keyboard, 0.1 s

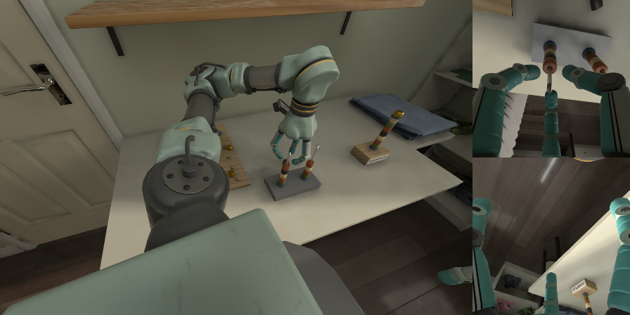R 407 325 49, 0 100 0, -38 0 92, 142, tips 0 -82 147, 71 41 147, -71 41 147. L 157 380 378, 0 100 0, 53 0 85, 32, tips 0 24 147, 21 -12 147, -21 -12 147. Base. Head 67 46. Camera 552, 0 72 70, 100 0 0

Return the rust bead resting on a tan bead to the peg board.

L> d5 r12 w1 x1
